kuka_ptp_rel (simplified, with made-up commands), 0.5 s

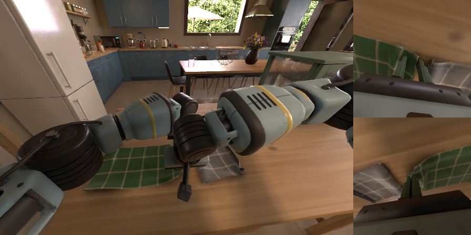R joints 142 25 -104 122 82 -76 100, 458 -61 855, 32 3 -95, 2 100 4, 2. L joints 123 -9 -90 54 88 -92 -119, 575 -74 814, 0 6 -100, -2 -100 -6, 29. Torso joints 296. Base. Head -8 35. Camera 234 -13 1214, 81 -11 -57, -14 -99 0

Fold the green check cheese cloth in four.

R: PTP_REL {A1 0.00, A2 0.05, A3 0.00, A4 0.04, A5 -0.01, A6 0.01, A7 0.00}
R: GRIP(4.2)
L: PTP_REL {A1 -0.12, A2 1.34, A3 0.20, A4 1.88, A5 -0.11, A6 0.14, A7 0.49}
L: GRIP(18.3)
